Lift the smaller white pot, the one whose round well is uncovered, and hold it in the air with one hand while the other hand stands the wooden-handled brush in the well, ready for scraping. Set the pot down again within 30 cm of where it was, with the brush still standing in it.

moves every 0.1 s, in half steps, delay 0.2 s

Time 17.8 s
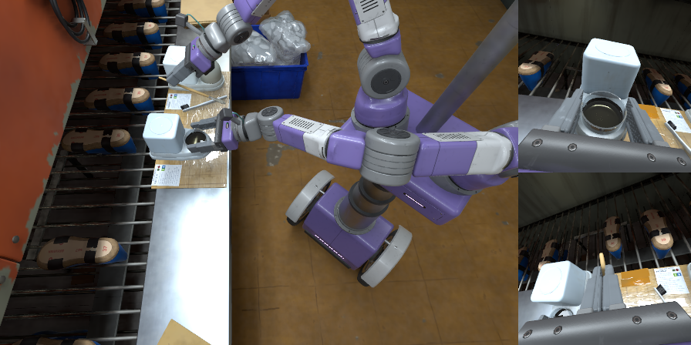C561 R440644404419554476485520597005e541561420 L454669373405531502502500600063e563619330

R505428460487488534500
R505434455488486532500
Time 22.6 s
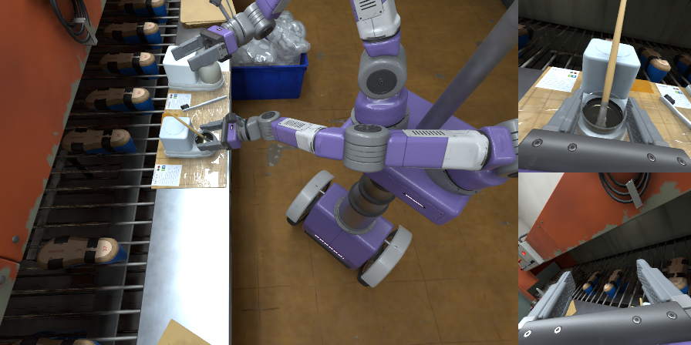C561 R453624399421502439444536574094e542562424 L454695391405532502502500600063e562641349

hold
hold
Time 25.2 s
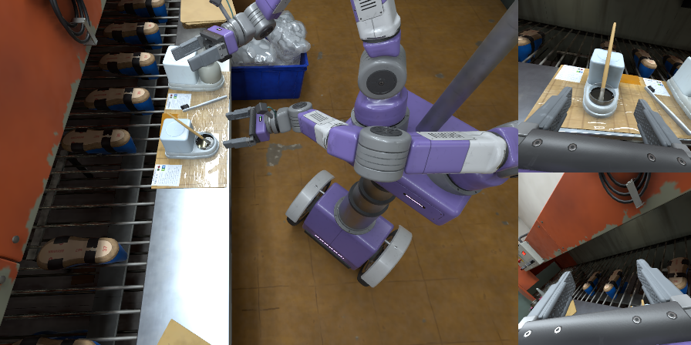C561 R453624399421502439444536574094e542562423 L475683390405532502502500600094e562623334

hold
hold
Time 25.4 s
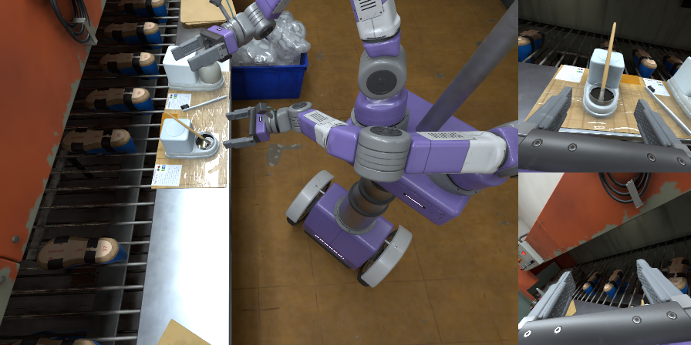C561 R453624399421502439444536574094e542562423 L475683390405532502502500600094e562623334

hold
hold
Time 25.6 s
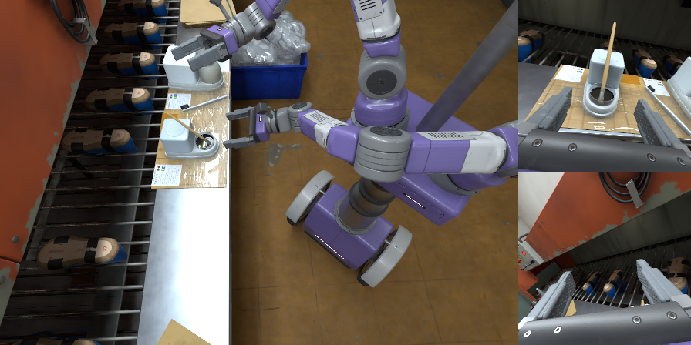C561 R453624399421502439444536574094e542562423 L475683390405532502502500600094e562623334

hold
hold
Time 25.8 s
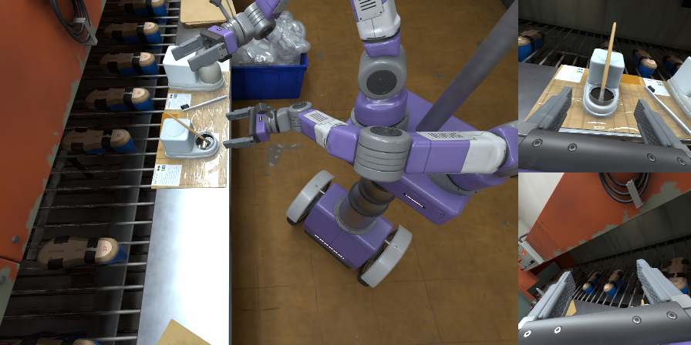C561 R453624399421502439444536574094e542562423 L475683390405532502502500600094e562623334

done
